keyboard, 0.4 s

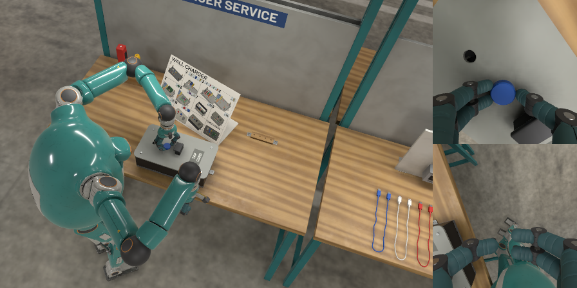R 8 1418 723, 0 100 1, -49 1 -87, 15, tips 0 -17 129, 12 15 130, -12 15 130. L -101 1626 1136, -1 100 -1, 90 1 45, 29, tips 0 23 144, 12 -24 146, -12 -24 146. Base. Camera 1737, 6 81 58, 100 -8 0

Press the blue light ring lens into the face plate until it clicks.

R> x1 L> z21 thumb 0 9 1 index 0 -8 1 middle 0 -6 1
